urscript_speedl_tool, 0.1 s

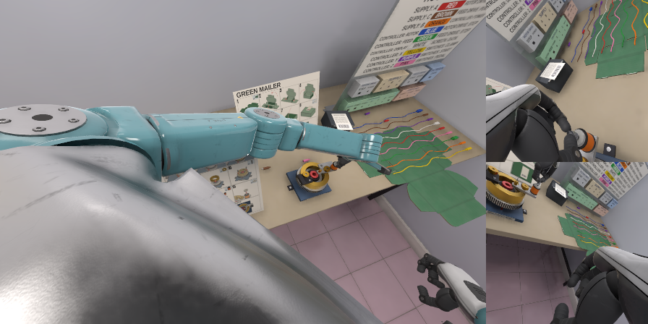R 449 511 -37, 0 100 0, 46 0 89, 16, tips 16 25 107, 17 69 107, 6 43 74. L 367 536 333, -1 100 -3, -42 -3 -91, 1, tips 18 -35 107, 19 -56 108, 6 -45 64. Base. Head 39 58. Camera 674, 0 85 53, 100 0 0

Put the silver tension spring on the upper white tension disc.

speedl(in_tool([0.000, 0.000, 0.000, 0.00, 0.00, 0.00]), a=5) # right
rq_move(213) # right
set_thumb([0.000, 0.000, 0.000]) # right
set_index([0.000, 0.000, 0.000]) # right
set_middle([0.000, 0.000, 0.000]) # right
speedl(in_tool([0.000, -0.001, 0.010, 0.00, 0.00, 0.00]), a=5) # left
rq_move(255) # left
set_thumb([0.000, 0.000, 0.000]) # left
set_index([0.000, 0.000, 0.000]) # left
set_middle([0.000, 0.000, 0.000]) # left
set_base([0.000, 0.000, 0.00])
set_head([0.00, 0.00])
